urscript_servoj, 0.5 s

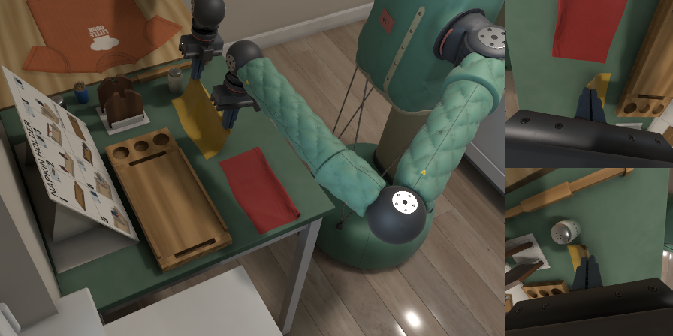R joints 90 52 -88 123 81 -88 -18, 679 -191 87, 18 0 -98, -98 3 -18, 2. L joints 84 33 -81 117 78 -95 -10, 682 20 88, 17 -1 -99, 98 -3 17, 2. Torso joints 531. Base. Camera 1145 902 1129, -34 -54 -77, -88 46 6
servoj([1.5758, 0.9120, -1.5409, 2.1426, 1.4120, -1.5377, -0.3119]) # right
rq_move(251) # right
servoj([1.4669, 0.5846, -1.4161, 2.0425, 1.3570, -1.6640, -0.1750]) # left
rq_move(251) # left
set_torso([0.531])
set_base([0.000, 0.000, 0.0000])

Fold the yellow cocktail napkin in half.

servoj([1.4873, 0.9713, -1.5960, 2.3278, 1.1261, -1.4670, -0.1606]) # right
rq_move(255) # right
servoj([1.4016, 0.6166, -1.5009, 2.2259, 1.0929, -1.6282, -0.0258]) # left
rq_move(244) # left
set_torso([0.532])
set_base([0.000, 0.000, -0.0003])
